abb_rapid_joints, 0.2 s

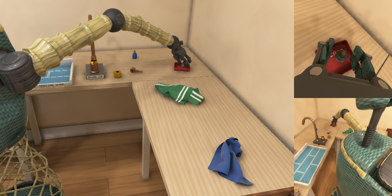R joints 105 12 -22 46 37 -21 159, 1105 -591 915, 63 -23 -75, -33 -94 1, 60. Torso joints 637. Base. Camera -522 -1013 1604, 79 34 -52, 41 -91 3
MoveAbsJ [105.4,12.1,-22.4,46.0,36.6,-20.8,158.7], vmax, fine, tool0;
g_MoveTo 59.6;
Set_torso [636.5];
Set_base [0.0,0.0,0.0];

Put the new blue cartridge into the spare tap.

MoveAbsJ [108.8,11.6,-21.9,50.4,36.6,-19.5,157.2], vmax, fine, tool0;
Set_base [0.2,0.0,0.0];
